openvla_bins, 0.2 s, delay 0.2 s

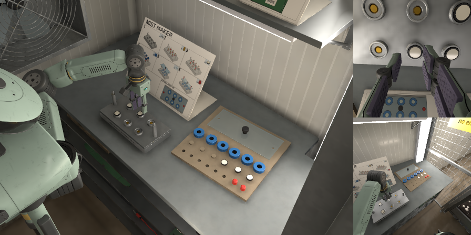R -147 -44 1423, 0 70 71, -73 -48 48, 34. Camera 1074, 0 -70 -71

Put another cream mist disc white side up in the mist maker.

160 135 103 128 127 127 72
